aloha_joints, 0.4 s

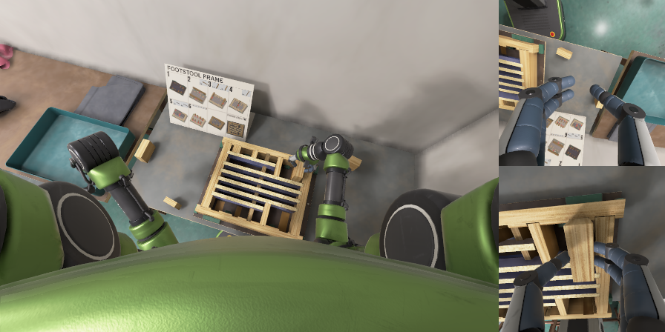R joints 12 -9 103 40 -89 95, 417 -220 924, 1 1 -100, -29 -96 -1, 30, tips 0 -24 145, 12 23 147, -12 23 146. L joints 31 -14 139 -30 -97 -141, 304 418 1114, 0 0 -100, 15 99 0, 22, tips 0 21 146, 12 -18 146, -12 -19 147. Torso joints 799. Base. Head 0 69. Camera 88 0 1778, 36 0 -93, 0 -100 0
[0.541, -0.236, 2.435, -0.521, -1.689, -2.466, 0.17, 0.000, 0.021, 0.146, 0.012, -0.018, 0.146, -0.012, -0.019, 0.147, 0.215, -0.163, 1.793, 0.703, -1.560, 1.664, 0.24, 0.000, -0.024, 0.145, 0.012, 0.023, 0.147, -0.012, 0.023, 0.146, 0.799, 0.000, 0.000, 0.000, -0.002, 1.201]

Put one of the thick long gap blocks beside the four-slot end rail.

[0.541, -0.236, 2.435, -0.521, -1.689, -2.466, 0.17, 0.000, 0.021, 0.146, 0.012, -0.018, 0.146, -0.012, -0.019, 0.147, 0.214, -0.151, 1.725, 0.702, -1.530, 1.627, 0.12, 0.000, -0.002, 0.137, 0.012, 0.003, 0.140, -0.012, 0.003, 0.139, 0.799, 0.000, 0.000, 0.000, -0.001, 1.200]
